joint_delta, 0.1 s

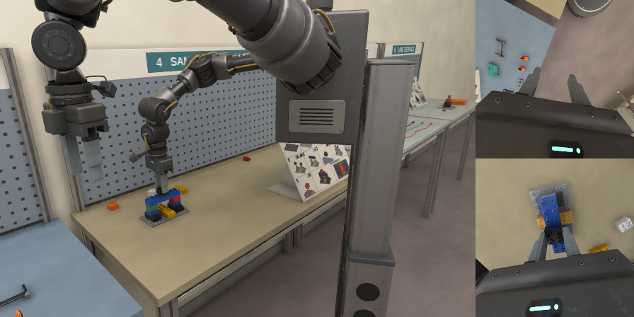R joints 86 3 -121 68 -59 7 -80, 571 -90 110, 0 0 -100, 85 -53 0, 31. L joints 137 55 -136 117 -74 19 -146, 440 420 380, 0 0 -100, -93 36 0, 54. Torso joints 931. Base. Camera 53 870 575, 22 -92 -32, -97 -23 -3

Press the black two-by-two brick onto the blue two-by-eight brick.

R498499499496502500499469 B500500500
